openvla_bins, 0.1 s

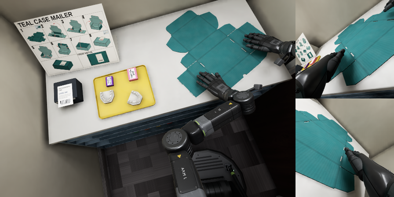R 568 -235 907, 1 19 98, -57 -80 16, 27, tips 55 104 74, 26 140 102, 5 153 102, -18 145 97, -39 121 88. L 330 -41 869, 2 19 98, 52 83 -18, 28, tips 56 -104 74, 26 -140 102, 5 -153 102, -17 -145 97, -40 -121 88. Base. Camera 1704, -10 -32 -94

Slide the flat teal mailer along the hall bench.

129 131 136 128 128 128 74 128 128 128 128 128 128 128 128 128 128 128 128 128 128 128 129 131 134 128 128 128 73 128 128 128 128 128 128 128 128 128 128 128 128 128 128 128 128 128 128
